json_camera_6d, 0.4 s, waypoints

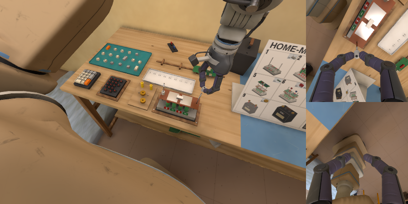R 379 166 250, 1 56 83, 42 75 -51, 25, tips 0 -21 146, 0 21 147. L 178 -52 452, 0 57 82, -26 -80 55, 8, tips 0 12 145, 0 -12 145. Base. Head 35 56. Camera 523, 0 -56 -83
{"right": {"position": [0.379, 0.166, 0.250], "rotation": [0.907, -0.352, 0.232, 0.422, 0.750, -0.510], "gripper": 0.025, "thumb": [0.000, -0.021, 0.146], "index": [0.000, 0.021, 0.147]}, "left": {"position": [0.178, -0.052, 0.452], "rotation": [-0.965, 0.216, -0.150, -0.263, -0.796, 0.545], "gripper": 0.008, "thumb": [0.000, 0.012, 0.145], "index": [0.000, -0.012, 0.145]}, "base": [0.000, 0.000, 0.000], "head": [0.608, 0.970]}

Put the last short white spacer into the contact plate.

{"right": {"position": [0.379, 0.166, 0.250], "rotation": [0.907, -0.352, 0.233, 0.422, 0.749, -0.511], "gripper": 0.025, "thumb": [0.000, -0.021, 0.146], "index": [0.000, 0.021, 0.147]}, "left": {"position": [0.178, -0.046, 0.462], "rotation": [-0.965, 0.220, -0.143, -0.263, -0.790, 0.554], "gripper": 0.000, "thumb": [0.000, 0.001, 0.140], "index": [0.000, 0.005, 0.138]}, "base": [0.000, 0.000, 0.000], "head": [0.608, 0.970]}
